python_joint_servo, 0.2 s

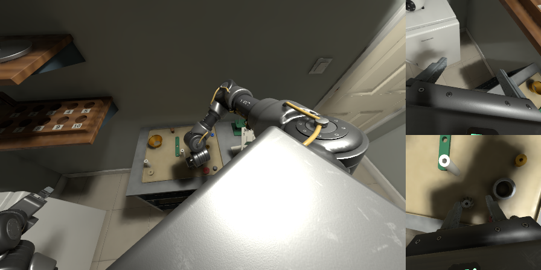R joints 67 29 -122 113 -56 -57 2, 404 -236 79, 37 -9 -92, -23 -97 0, 54. L joints 12 1 11 135 -27 -103 29, 513 324 338, 69 21 -70, 29 -96 0, 110. Torso joints 944. Base. Head -41 54. Camera 107 -47 811, 45 -38 -81, -65 -76 0
right.servo_j([1.173, 0.513, -2.134, 1.971, -0.981, -0.993, 0.040])
right.gripper.move(0.054)
left.servo_j([0.207, 0.015, 0.191, 2.361, -0.468, -1.789, 0.513])
left.gripper.move(0.110)
torso.move(0.944)
base.move(0.000, 0.000, 0.000)
head.move(-0.708, 0.939)

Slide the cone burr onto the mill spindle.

right.servo_j([1.129, 0.433, -2.106, 1.882, -1.028, -0.970, 0.117])
left.servo_j([0.206, 0.015, 0.190, 2.362, -0.469, -1.789, 0.515])
